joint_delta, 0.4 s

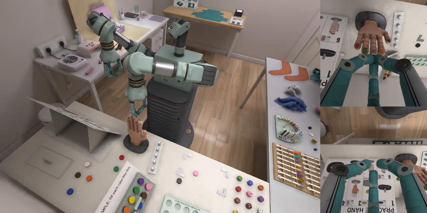R joints 150 44 -116 104 -90 124 130, 375 -250 322, 0 0 -100, 49 87 0, 13, tips 0 -14 147, 13 7 147, -13 7 147. L joints 124 4 -98 69 -105 117 153, 525 -22 279, 16 3 -99, -61 79 -7, 1, tips 0 9 146, 7 -3 147, -8 -4 147. Torso joints 213. Base. Camera 926 252 844, -63 -25 -73, -42 91 6

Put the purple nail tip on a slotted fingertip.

R500500500500500500500501t500500500i500499500m500500500 L493503501508499493501499t500500499i499501500m501500499 B500500500
